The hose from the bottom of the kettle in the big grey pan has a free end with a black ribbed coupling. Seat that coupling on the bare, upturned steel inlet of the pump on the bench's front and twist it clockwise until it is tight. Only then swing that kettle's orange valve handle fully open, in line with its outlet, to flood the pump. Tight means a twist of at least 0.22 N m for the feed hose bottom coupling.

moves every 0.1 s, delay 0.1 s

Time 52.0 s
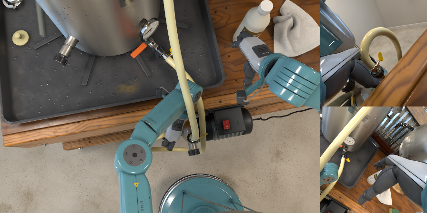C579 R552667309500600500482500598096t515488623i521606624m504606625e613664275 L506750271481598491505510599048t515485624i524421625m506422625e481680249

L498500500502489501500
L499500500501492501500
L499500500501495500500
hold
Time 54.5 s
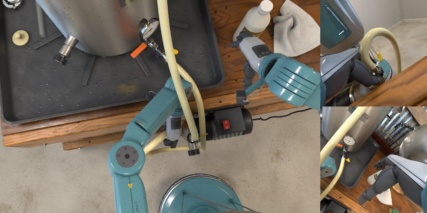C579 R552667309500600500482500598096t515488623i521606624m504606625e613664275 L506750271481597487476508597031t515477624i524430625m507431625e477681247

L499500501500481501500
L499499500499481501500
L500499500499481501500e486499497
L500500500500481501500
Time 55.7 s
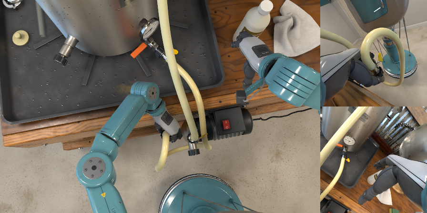C579 R552667309500600500482500598096t515488623i521606624m504606625e613664275 L505750271495597474411508546031t514477624i524431625m506432625e456682239

L498499499500480499500
L498499499500481499500
L498499499500481499500
L498500499500481499500e481497485
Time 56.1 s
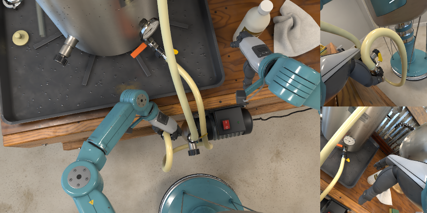C579 R552667309500600500482500598096t515488623i521606624m504606625e613664275 L505750271504597474402509519031t514477624i524431625m506431625e448683232

L498500499500481499500
L498499498499481499500
L497499498500480499500
L497499498500480499500
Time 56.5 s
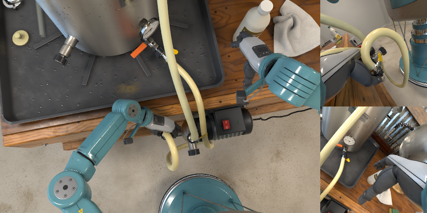C579 R552667309500600500482500598096t515488623i521606624m504606625e613664275 L505750271512596476401510490031t514477624i524430625m506431625e440682225

L498499497500481499500
L498500497500481499500e485494484
L498500497500481499500
L498499497500480499500t508471490i498517495m499516494
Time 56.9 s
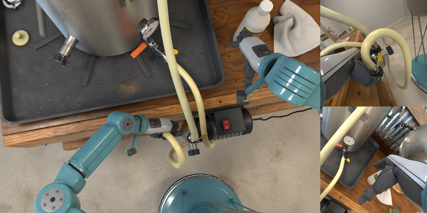C579 R552667309500600500482500598096t515488623i521606624m504606625e613664275 L505750271519596481408511463031t514476624i524430626m506430625e434680219

L498500496500480499500
L498500496501483499500
L499499496501486499500
L499499496500491499500
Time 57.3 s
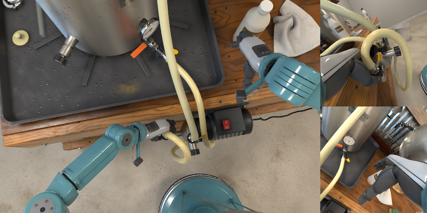C579 R552667309500600500482500598096t515488623i521606624m504606625e613664275 L504750271525596488421513440031t515476624i524429626m505430625e430677214

hold
hold
hold
hold
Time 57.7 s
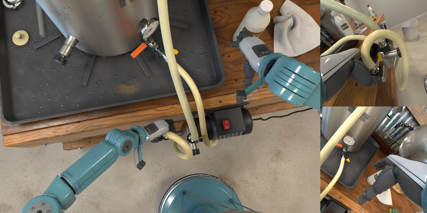C579 R552667309500600500482500598096t515488623i521606624m504606625e613664275 L504750271526596489425513435031t515475624i524429626m505430625e429677213

hold
hold
hold
hold
